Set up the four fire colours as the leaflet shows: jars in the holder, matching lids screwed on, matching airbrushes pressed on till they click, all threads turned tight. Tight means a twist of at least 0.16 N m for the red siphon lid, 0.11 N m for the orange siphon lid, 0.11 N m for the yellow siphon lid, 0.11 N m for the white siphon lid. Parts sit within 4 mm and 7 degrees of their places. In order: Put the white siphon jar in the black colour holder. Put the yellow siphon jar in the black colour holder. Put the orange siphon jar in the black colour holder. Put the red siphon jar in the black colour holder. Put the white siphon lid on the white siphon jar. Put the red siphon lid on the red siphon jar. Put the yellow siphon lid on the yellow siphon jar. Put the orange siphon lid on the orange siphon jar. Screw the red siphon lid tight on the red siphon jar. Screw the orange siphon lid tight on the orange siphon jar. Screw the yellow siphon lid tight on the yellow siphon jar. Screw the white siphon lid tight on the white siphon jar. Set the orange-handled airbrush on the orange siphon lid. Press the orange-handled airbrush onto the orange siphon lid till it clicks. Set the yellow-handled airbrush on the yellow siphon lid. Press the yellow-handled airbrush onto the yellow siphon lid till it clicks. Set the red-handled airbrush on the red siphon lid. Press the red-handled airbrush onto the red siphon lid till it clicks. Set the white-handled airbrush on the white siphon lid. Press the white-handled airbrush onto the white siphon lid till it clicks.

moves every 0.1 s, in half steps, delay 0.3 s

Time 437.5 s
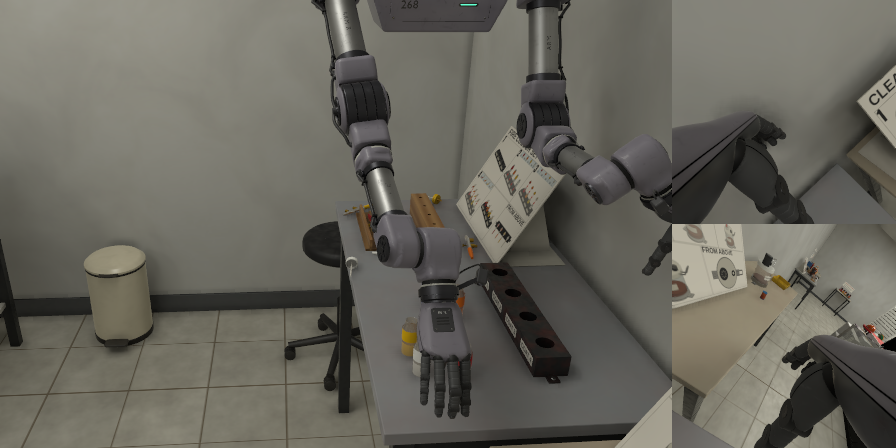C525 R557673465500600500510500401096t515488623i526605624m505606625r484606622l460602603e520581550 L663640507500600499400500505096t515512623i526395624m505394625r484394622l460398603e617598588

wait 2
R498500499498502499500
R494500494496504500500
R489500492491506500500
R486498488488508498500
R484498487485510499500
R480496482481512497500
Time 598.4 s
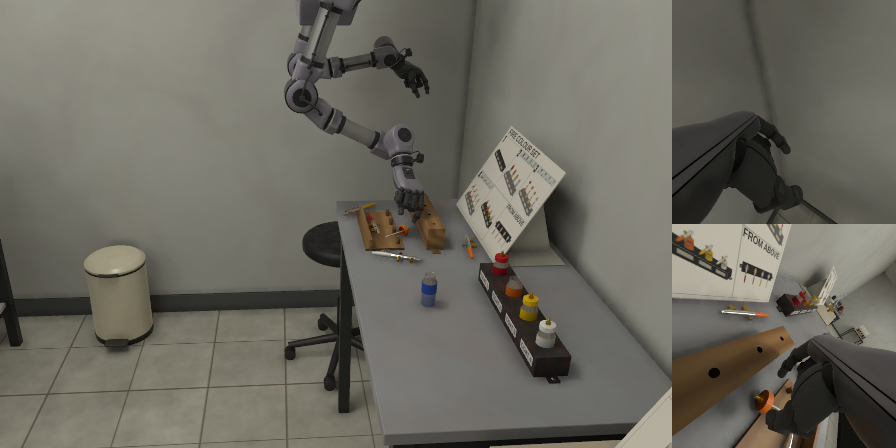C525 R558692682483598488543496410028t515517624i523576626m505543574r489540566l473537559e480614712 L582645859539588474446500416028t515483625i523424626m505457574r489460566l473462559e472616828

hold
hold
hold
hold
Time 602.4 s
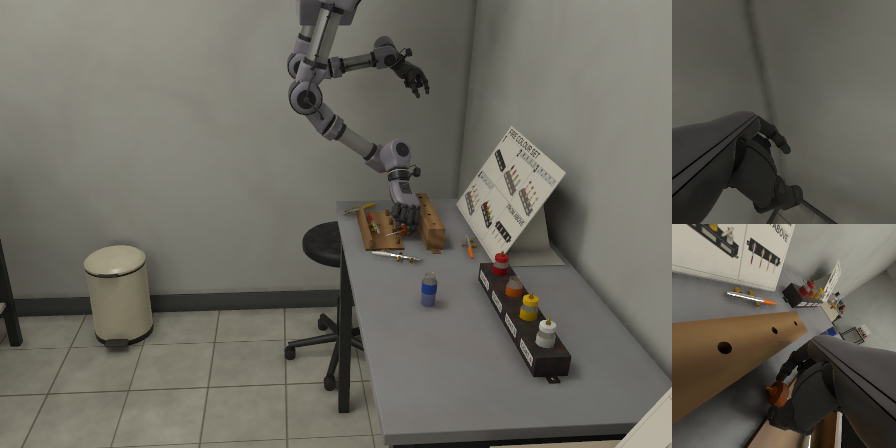C525 R556703681483598488543497410018t515522624i522567626m505543574r489540566l473537559e483615712 L582645860539588474446500416028t515483625i523424626m505457574r489460566l473462559e472616828

Rt501510498i499491497m500500498r500500498l500501499
Rt502516496i499485494m500500497r500500497l500500497
Rt502518495i499484494m500500497
Rt502518495i499483494m500500497r500500497l500500498
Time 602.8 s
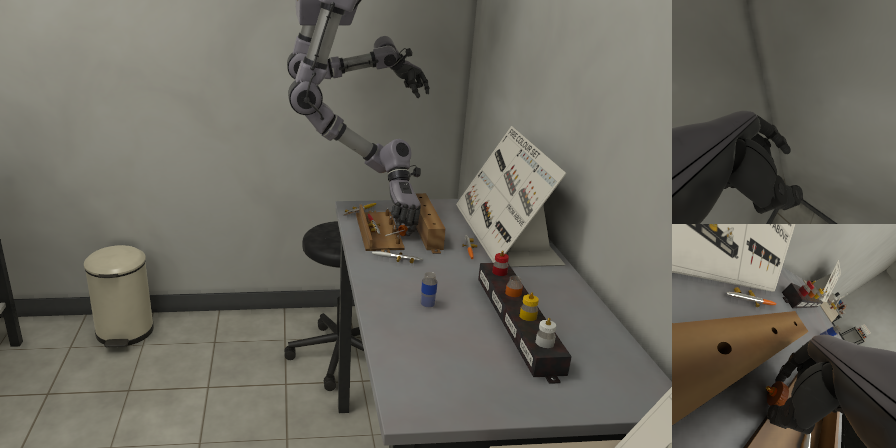C525 R556703681483598488543497410017t515522624i522564626m505543574r489540565l473537559e483615712 L582645859539588474446500416028t515483625i523424626m505457574r489460566l473462559e472616828

Rt502518496m500500497r500500497l500500498
Rm500500497l500500498
Rm500500497r500500497l500500498
hold
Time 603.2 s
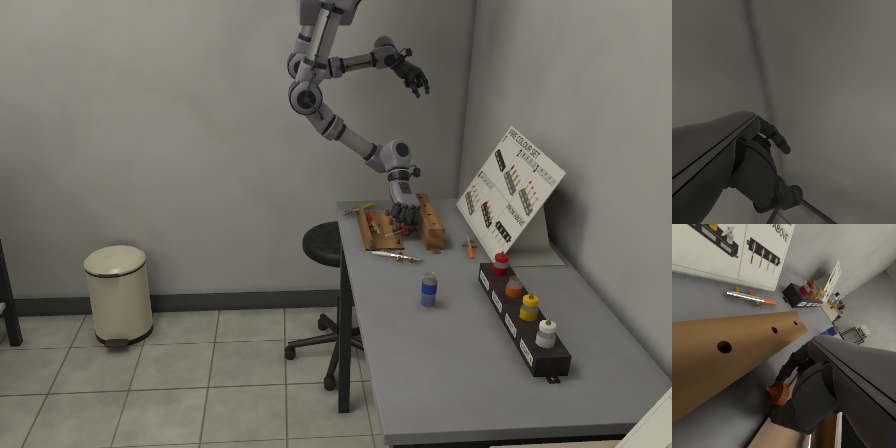C525 R556703681483598488543497410015t514524624i522564625m505544570r489540561l473538556e483615712 L582645859539588474446500416028t515483625i523424626m505457574r489460566l473462559e472616828

Rm500500497r500501497l500501498
R498500499
R498480499t503517496m500500497r500501498l500501498
R500458500499498502500
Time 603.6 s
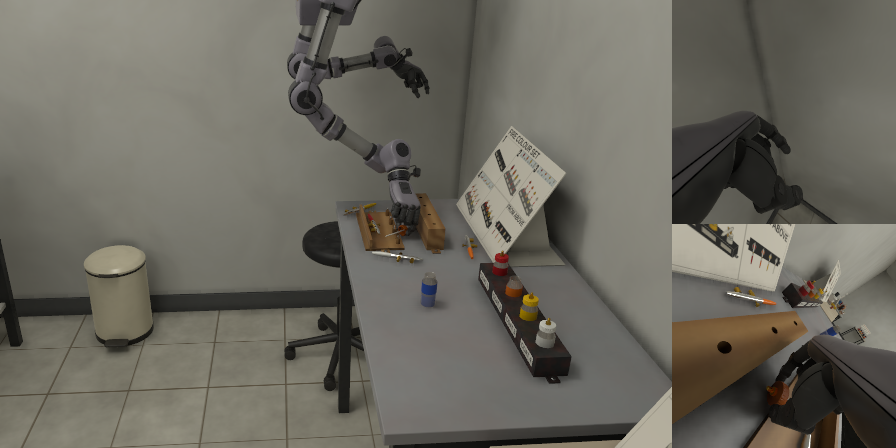C525 R556703681483598488543497410015t514524624i522564625m505544566r488541558l473538554e483615712 L582645859539588474446500416028t515483625i523424626m505457574r489460566l473462559e472616828

R505454498494490506500
R511464497490480515500m500501499r500502499l500501499
R514476496487474520500
R514486496487472520500
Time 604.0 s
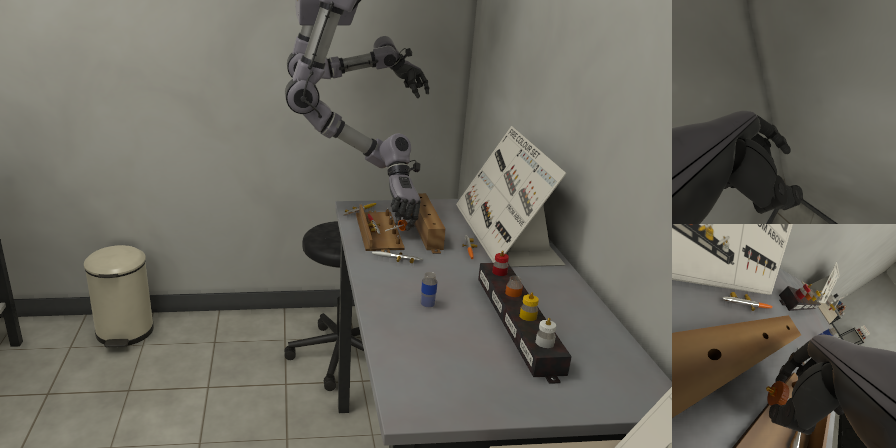C525 R556696680481597486546496411015t513524624i522564625m505544563r488542556l473539552e480614711 L582645859539588474445500416028t515483625i523424626m505457574r489460566l473462559e472616828

R511490497486472522500
R511490497486470522500
R513490498487470520500
R511492497487472520500
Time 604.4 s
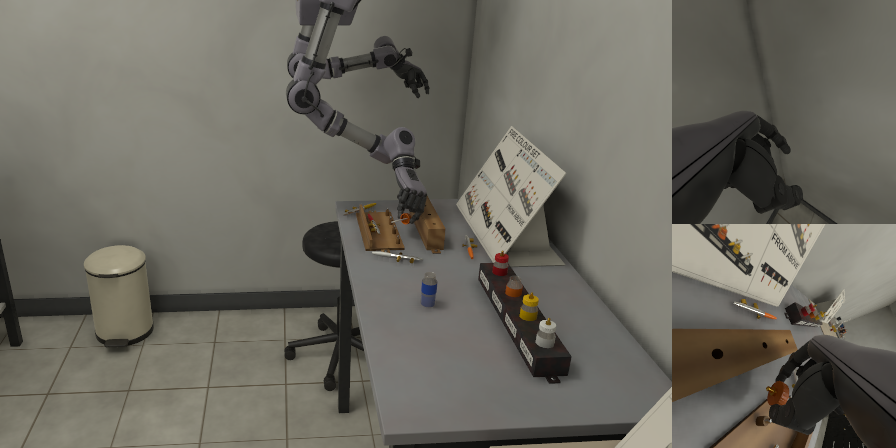C525 R558692679471592472563496422015t513524624i522564625m505545563r488543556l472540551e482614712 L582645859539588474446500416028t515483625i523424626m505457574r489460566l473462559e472616828

R511492497486472522500t505518496l500501500
R511490497486470522500
R509490496486472522500
R509490496486472522500
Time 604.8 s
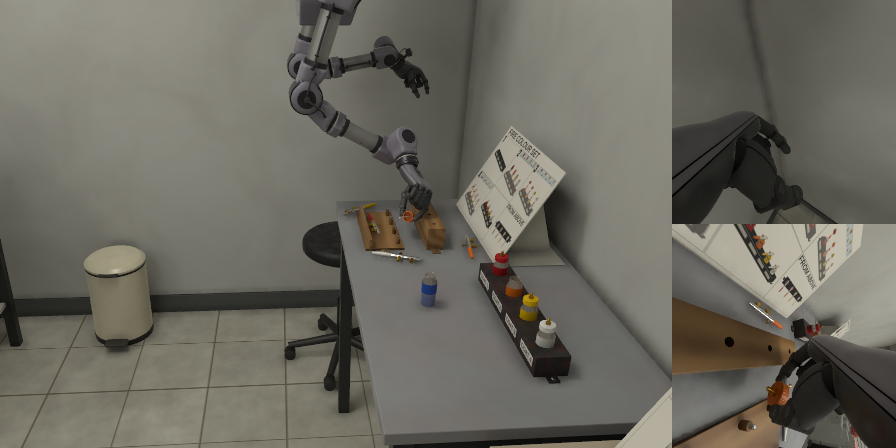C525 R560690678465583456578500438015t514524624i522564625m505545563r488543556l472540551e484615713 L582645859539588474446500416028t515483625i523424626m505457574r489460566l473462559e472616828

R512490495484472521500
R509492496484472521500
R507492495486472522500
R509492496486474522500
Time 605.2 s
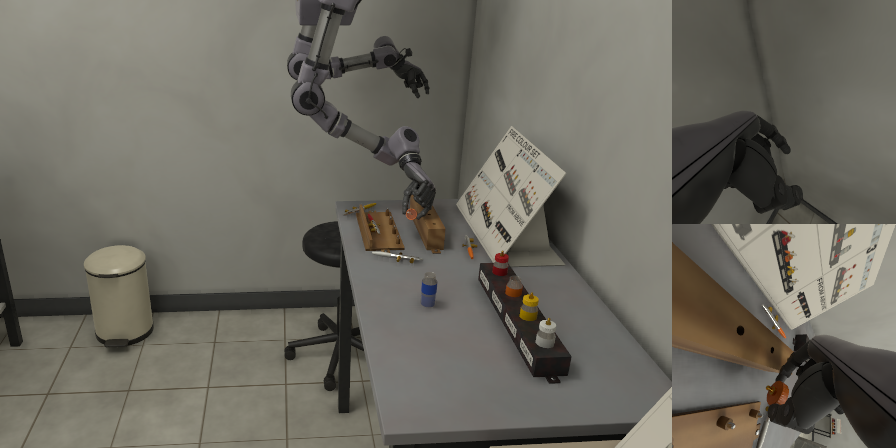C525 R562687676463571440589508455015t515524624i522564625m505545563r488543556l472540551e485616714 L582645859539588474446500416028t515483625i523424626m505457574r489460566l473462559e472616828

R510490494483474523500
R509492496483474523500
R507492495483474523500
R507492495483474523500
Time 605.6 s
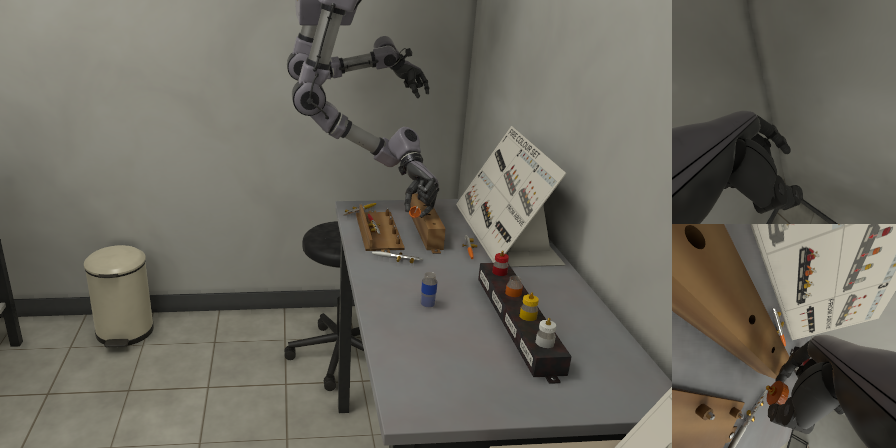C525 R564685674466558426594519472015t515524624i522564625m505545563r488543556l472540551e486616714 L582645859539588474446500416028t515483625i523424626m505457574r489460566l473462559e472616828

R507492495483474523500
R507490495483474523500
R507492495483476523500t502518496i499484495
R507492495483476523500
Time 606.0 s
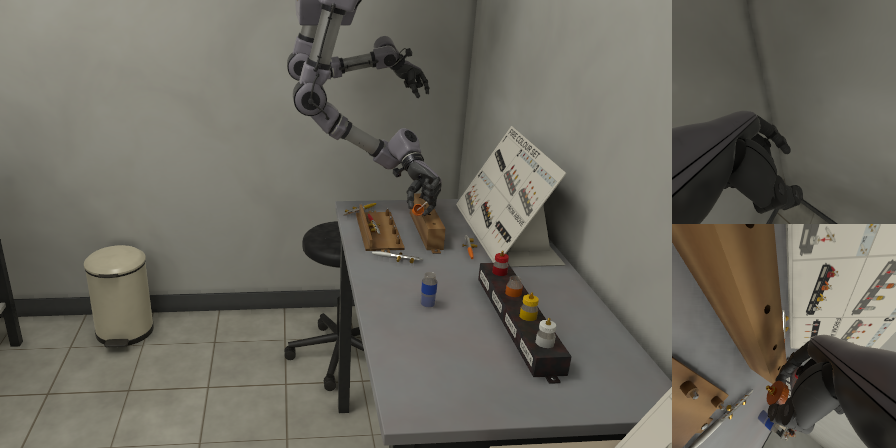C525 R566683673473542413594532487015t515524624i522564625m505545563r488543556l472540551e486616714 L582645859539588474446500416028t515483625i523424626m505457574r489460566l473462559e472616828

R507492495480476524500
R506492494480476524500
R506492494480476524500
R507492492480476524500
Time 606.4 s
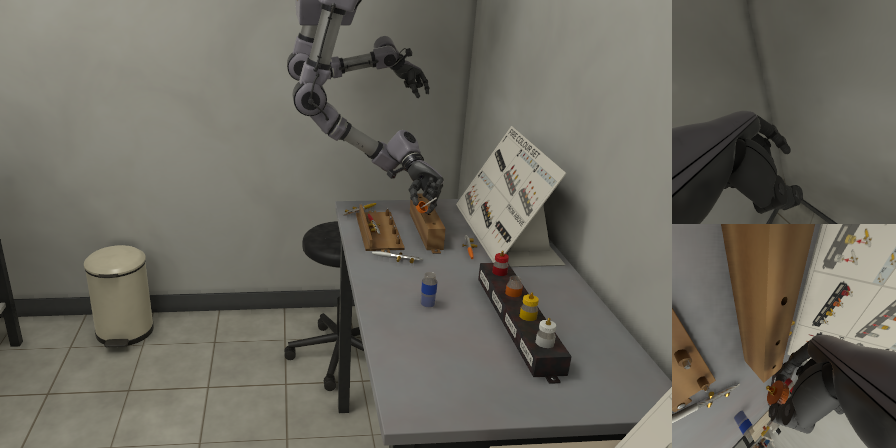C525 R568680672483527405588547498015t514525624i522564626m505545563r488543556l472540551e486616714 L582645859539588474446500416028t515483625i523424626m505457574r489460566l473462559e472616828

R506492494480478524500
R506492494480478524500
R506492494480478524500
R507492492479478523500
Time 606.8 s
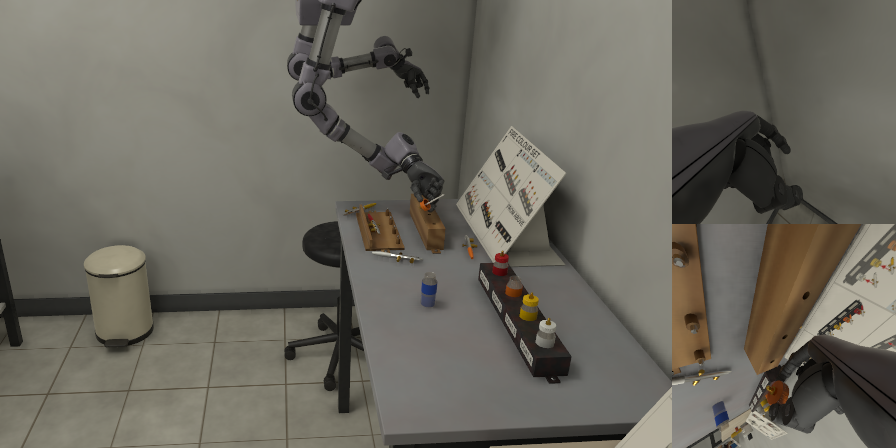C525 R570678670497510401578562504015t514525624i522564626m505545563r488543556l472540551e486616713 L582645859539588474446500416028t515483625i523424626m505457574r489460566l473462559e472616828

R507492492479478523500
R505490491478478524500
R505490491478478524500
R505492491479478523500
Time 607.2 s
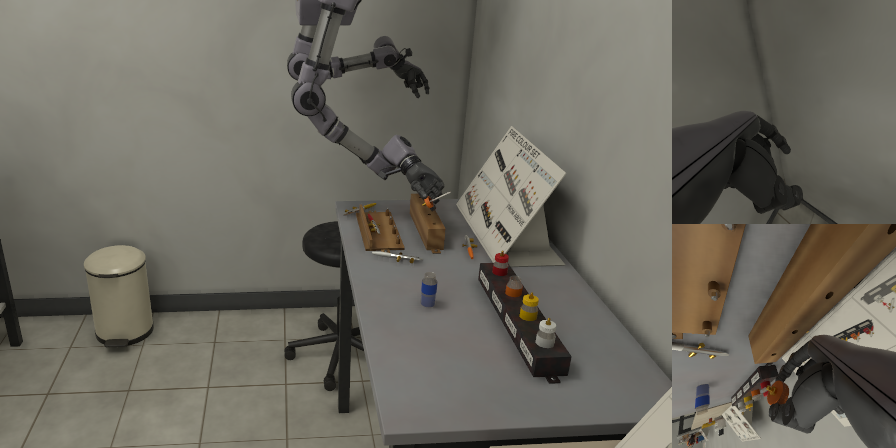C525 R572675669513496401566575506015t514525624i522564626m505545563r488543556l472540551e485615711 L582645859539588474446500416028t515483625i523424626m505457574r489460566l473462559e472616828

R507492492479478523500
R506490489478480524500
R506490489476480523500
R505490491477480522500
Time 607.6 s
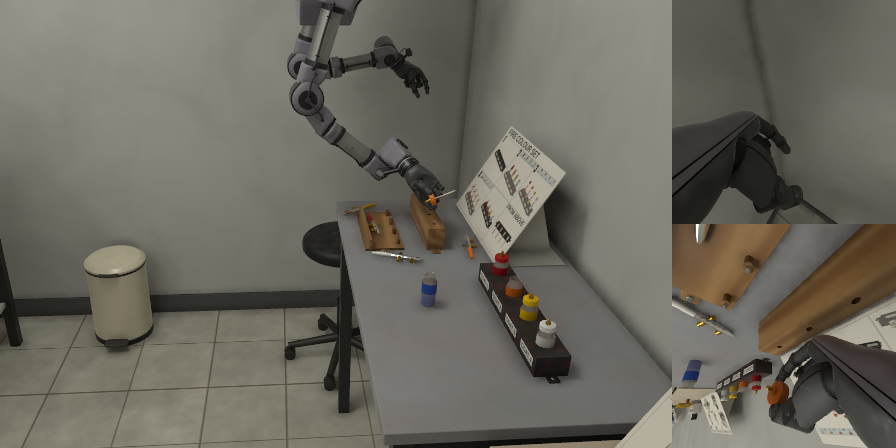C525 R574673667530484406551586502015t514525624i522564626m505545563r488543556l472540551e484615708 L582645859539588474445500416028t515483625i523424626m505457574r489460566l473462559e472616828

R505490491476480523500
R507490490476480523500t504517496i498482494
R507490490477480522500
R506490489477480522500
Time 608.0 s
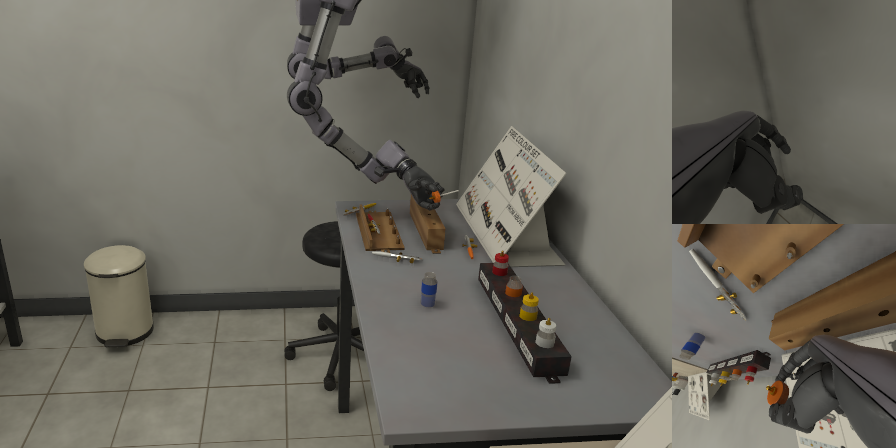C525 R576671666547475415536593493015t514525624i522564626m505545563r488543556l472540551e482614705 L582645859539588474445500416028t515483625i523424626m505457574r489460566l473462559e472616828

R504490488476480523500
R506490489474480522500
R507488490474480522500
R507488490475482521500
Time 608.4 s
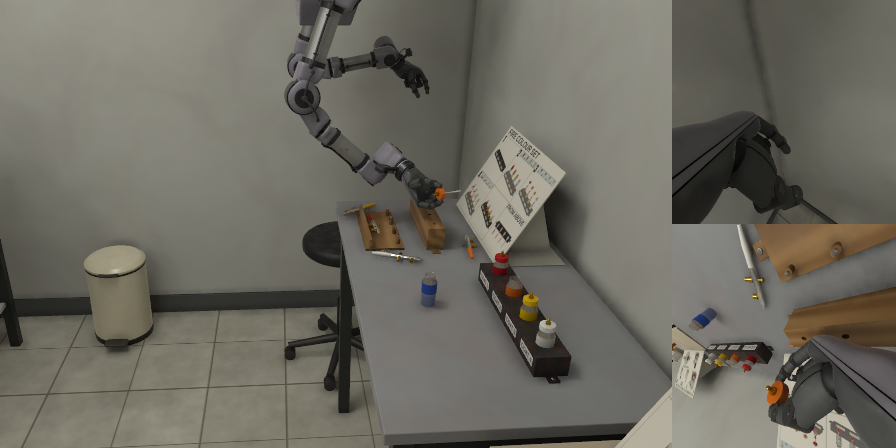C525 R578668664563471428522596481015t514524624i522564626m505545563r488543556l472540551e481612701 L582645859539588474445500416028t515483625i523424626m505457574r489460566l473462559e472616828

R506488489475482521500
R506488489472482522500
R506488489472482522500
R506488489472482522500
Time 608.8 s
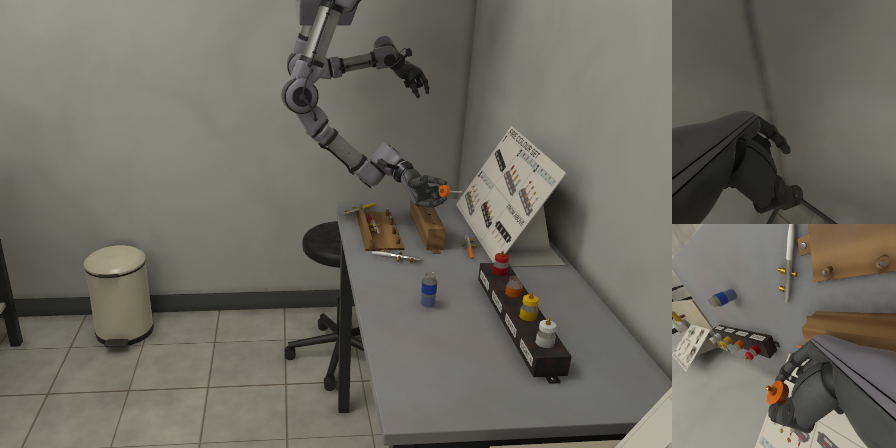C525 R580666662577470443511593465015t514524624i522564626m505545563r488543556l472540551e480611696 L582645860539588474445500416028t515483625i523424626m505457574r489460566l473462559e472616828

R507488488475482521500
R507488488475482521500
R508488489473482520500
R507486490471482521500
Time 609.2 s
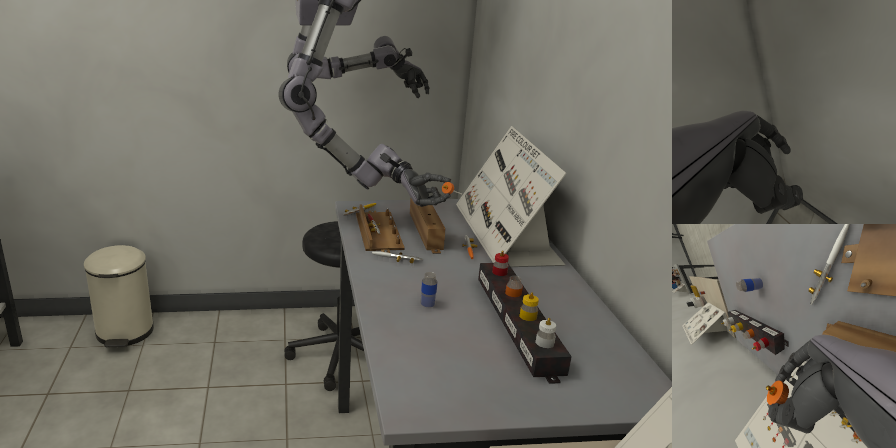C525 R581664661588473460503585448015t514524624i522564626m505545563r488543556l472540551e479608691 L582645860539588474445500416028t515483625i523424626m505457574r489460566l473462559e472616828

R507486490471482521500
R507486490473482520500
R508486489473482520500
R508486489472482519500
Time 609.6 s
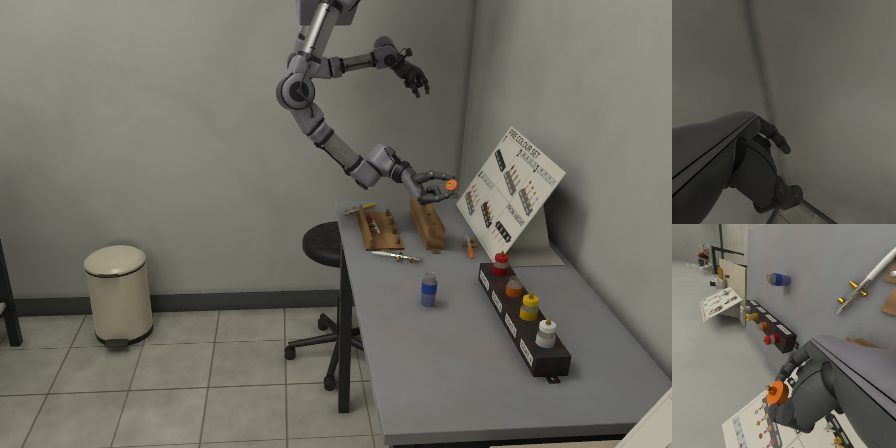C525 R583661659595481477498573432015t514524624i522564626m505545563r488543556l472540551e478605685 L582645859539588474445500416028t515483625i523424626m505457574r489460566l473462559e472616828

R507488490472484519500
R509486491472484519500
R510486490472482519500
R508486489472482519500
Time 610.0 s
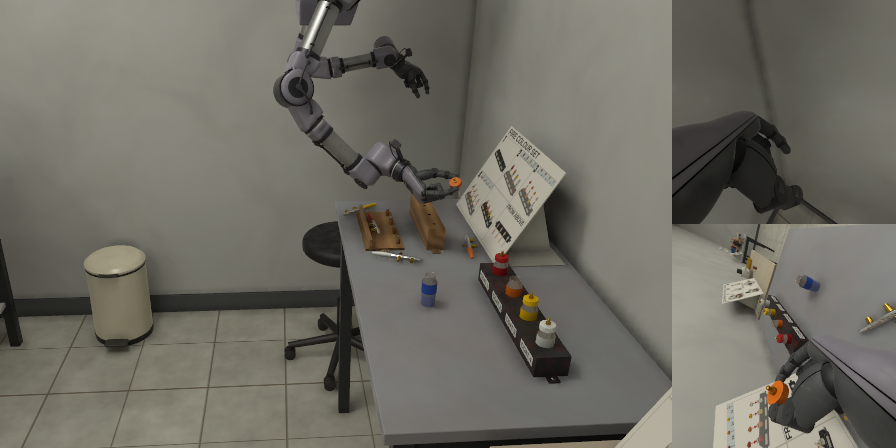C525 R585659658599492493499558418015t514524624i522564626m505545563r488543556l472540551e477602679 L582645859539588474445500416028t515483625i523424626m505457574r489460566l473462559e472616828

R509486491472482519500
R511484492472482519500
R509486491472484519500
R507486490473484517500
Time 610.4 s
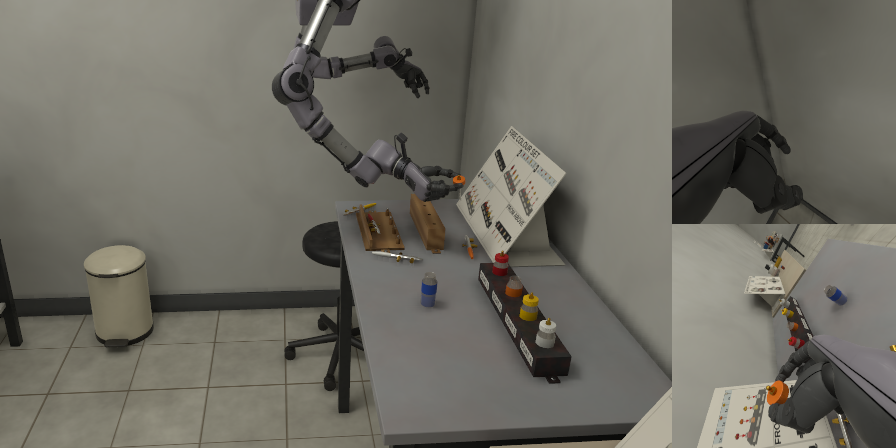C525 R587656656600506506503539408015t514524624i522564626m505545563r488543556l472540551e478598672 L582645859539588474445500416028t515483625i523424626m505457574r489460566l473462559e472616828

R508488493479488514500
R506492494485492510500
R503496499493494505500
R500498500497498501500
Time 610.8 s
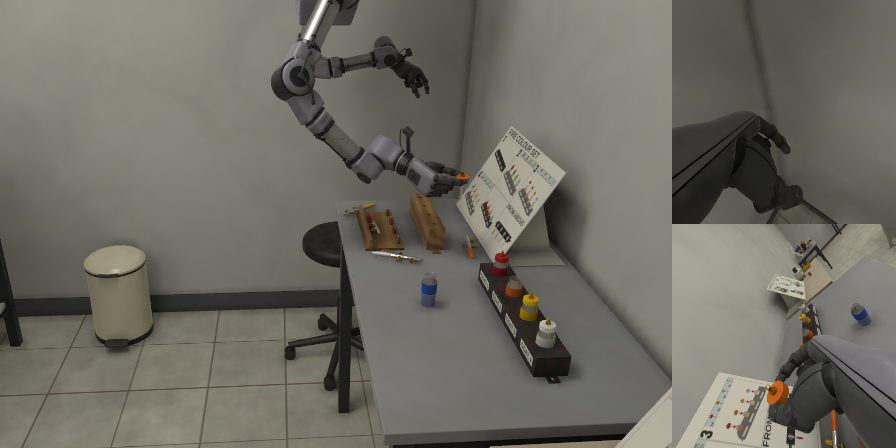C525 R589654655597520515510522403015t514524624i522564626m505545563r488543556l472540551e478593666 L582645859539588474445500416028t515483625i523424626m505457574r489460566l473462559e472616828

hold
hold
hold
hold
